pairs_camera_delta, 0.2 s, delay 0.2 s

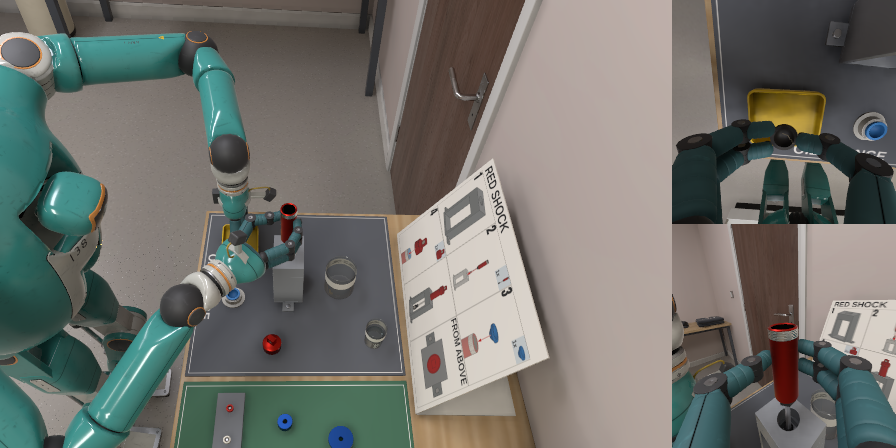R -90 -2 945, 64 -57 51, 76 54 -36, 23, tips 0 -20 144, 12 20 146, -12 20 146. L -212 15 1134, -8 61 79, 8 79 -61, 20, tips 0 20 129, 12 -17 131, -12 -18 131. Base. Camera 972, 7 -62 -78

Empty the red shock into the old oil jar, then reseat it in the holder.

R: position x=+0 y=-3 z=-4 grip=-15 thumb thumb_x=+0 thumb_y=+24 thumb_z=-11 index index_x=+0 index_y=-21 index_z=-8 middle middle_x=+0 middle_y=-20 middle_z=-8 | L: position x=+0 y=+0 z=+0 grip=-15 thumb thumb_x=+0 thumb_y=-3 thumb_z=-1 index index_x=+0 index_y=+2 index_z=-1 middle middle_x=+0 middle_y=+2 middle_z=-1 | base forward=+0 left=+0 turn_left=+0.0
